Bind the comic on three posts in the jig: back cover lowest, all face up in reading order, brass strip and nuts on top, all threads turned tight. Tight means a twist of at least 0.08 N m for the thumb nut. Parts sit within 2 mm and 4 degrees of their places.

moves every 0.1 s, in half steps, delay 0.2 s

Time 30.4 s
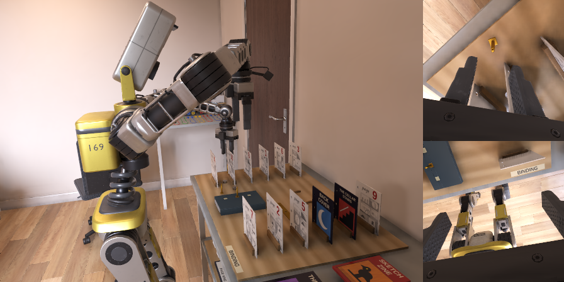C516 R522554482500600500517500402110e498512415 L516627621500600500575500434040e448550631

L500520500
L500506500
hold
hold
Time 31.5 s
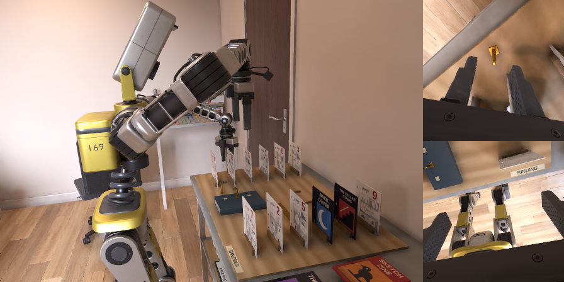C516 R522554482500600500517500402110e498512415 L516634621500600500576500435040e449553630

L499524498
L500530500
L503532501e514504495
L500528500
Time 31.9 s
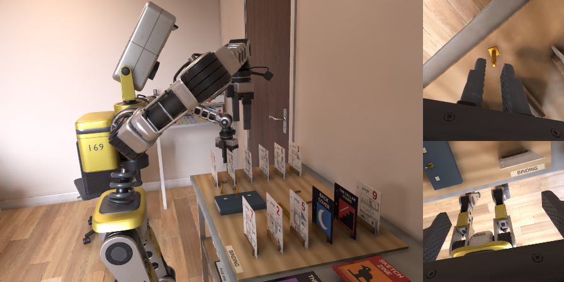C516 R522554482500600500517500402110e498512415 L516637621500600500576500435020e450555630

L502518499
L500510500
hold
hold
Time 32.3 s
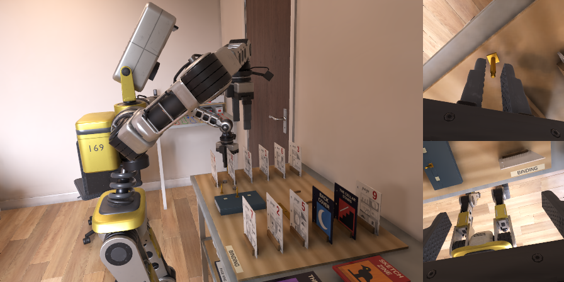C516 R522554482500600500517500402110e498513415 L516642621500600500576500435020e452555629

L500500500500500500480
hold
hold
hold
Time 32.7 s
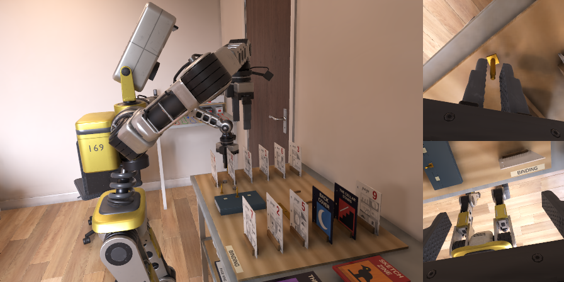C516 R522554482500600500517500402110e498512415 L516643621500600500576500435005e452556629

L500496500
L500480500
L500456500
L499430498
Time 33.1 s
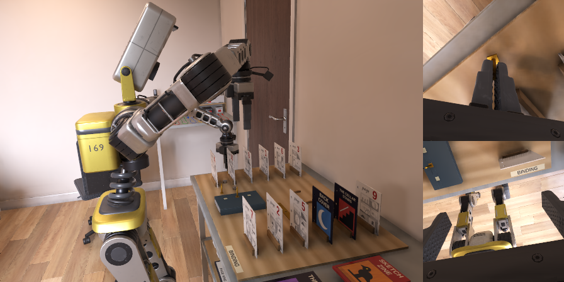C516 R522554482500600500517500402110e498512415 L516643621500600500576500435005e452556629

L501408497
L502398492
L504396488
L503394486500498500500
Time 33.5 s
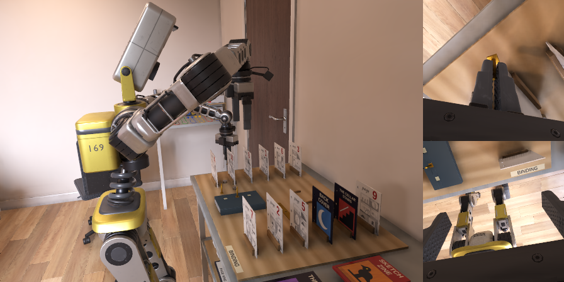C516 R522554482500600500517500402110e498512415 L516628621500600500576500435005e448551630

L503396483e499468498
L506402467498496501500e508464494
L512414448501494502500
L518442424501490502500
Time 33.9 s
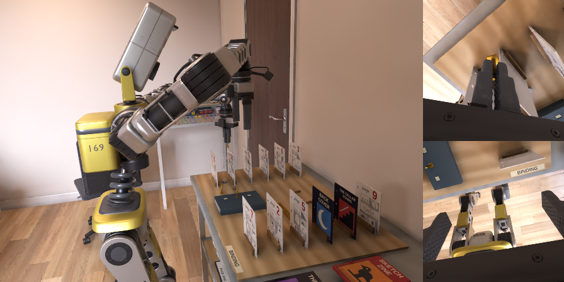C516 R522554482500600500517500402110e498512415 L517605618501600500576499435005e446545631

L520470406498488501500
L521488398500488500500
L522498395500488500500
L522500395499488498500e558480465
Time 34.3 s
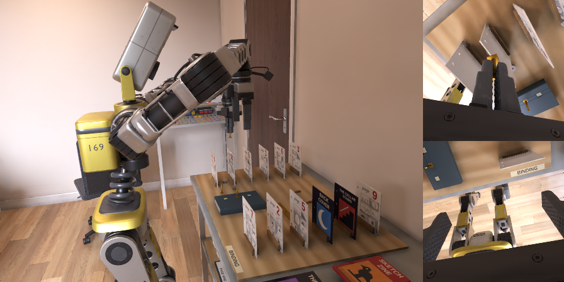C516 R522554482500600500517500402110e498512415 L520591602500600500581500441005e453539628

L522500395497488499500
L522500395500486500500
L524502394500486500500
L522504395499488498500
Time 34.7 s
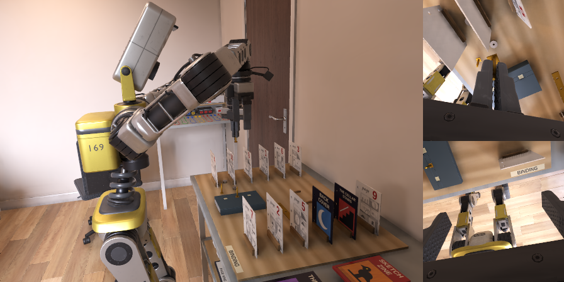C516 R522554482500600500517500402110e498512415 L526591576500600500586500450005e470535617

L521512398497488499500e558494440
L519536409500488500500e554502441
L516560425500490500500e547518448
L512584450e535536463
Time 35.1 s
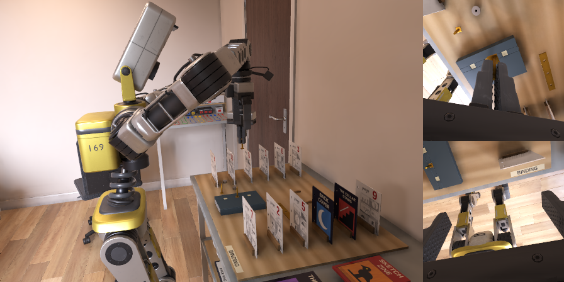C516 R522554482500600500518500402110e498512415 L531593553500600500591500458005e483534604

L507598471499498498500e524546478
L505604482499498498500e521550481
L503602486
L502590492500498500500
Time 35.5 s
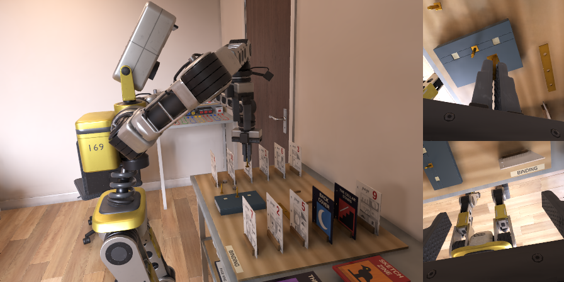C516 R522554482500600500517500402110e498512415 L533612543500600500593500462005e489543597

L501574494
L501552497
L500532500
L500518500
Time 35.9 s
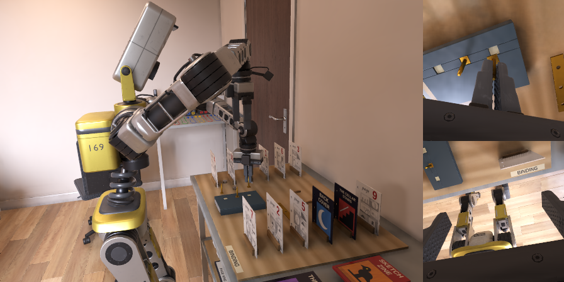C516 R522554482500600500517500402110e498512415 L533631541499600500593501463005e492552594

L500512500
hold
L501502502
hold
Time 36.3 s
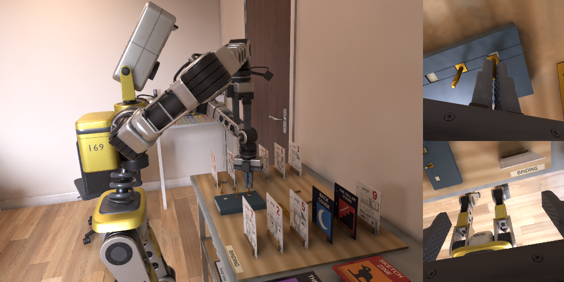C516 R522554482500600500517500402110e498512415 L533635541500600500593500463005e492554594

hold
hold
L499504498
L499508498
L500508500
